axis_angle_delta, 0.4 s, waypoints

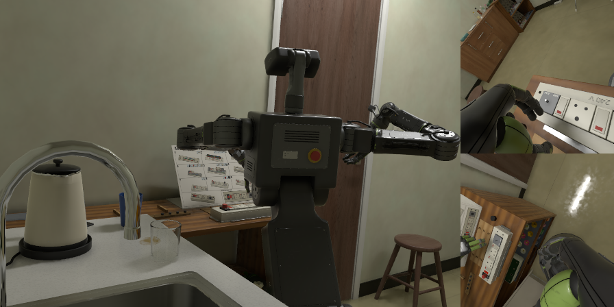R 238 -318 332, 8 94 -33, 34 -34 -88, 96, tips 15 -12 123, 21 106 124, 4 106 125, -13 107 122, -28 104 102. L 471 -22 97, 1 1 -100, 31 95 1, 40, tips 15 -20 125, 23 -74 125, 7 -74 125, -10 -40 66, -21 -39 60. Base. Camera -1418 559 534, 96 -23 -14, -23 -97 6

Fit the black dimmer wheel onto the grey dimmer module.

right position: -0.1 0.0 0.0; rotation: -0.10 -0.99 0.00 0.1; thumb: 0.0 0.0 0.0; index: 0.0 0.0 0.0; middle: 0.0 0.0 0.0; ring: 0.0 0.0 0.0; little: 0.0 0.0 0.0
left position: 3.3 -4.8 0.0; rotation: -0.02 -0.02 1.00 34.4; gripper: 4.0; thumb: 0.0 0.0 0.0; index: 0.0 0.0 0.0; middle: 0.0 0.0 0.0; ring: 0.0 0.0 0.0; little: 0.0 0.0 0.0
base: 0.0 0.0 0.0
